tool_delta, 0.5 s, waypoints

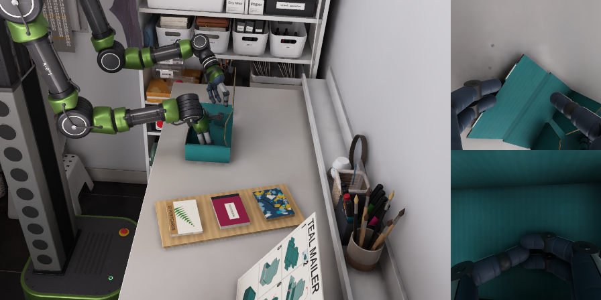R -14 921 1287, 31 94 10, 3 9 -100, 0, tips 0 -5 126, 12 3 130, -12 2 125. L 25 880 1511, 26 95 -20, 45 -30 -84, 63, tips 0 39 137, 12 -38 139, -12 -44 140. Base. Camera 923, 3 59 81, 100 -5 0

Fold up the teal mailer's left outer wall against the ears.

R495499512502500501501t500498501i500500500m500502505 L483521486483492518485t500491498i500507499m500513499 B500500500
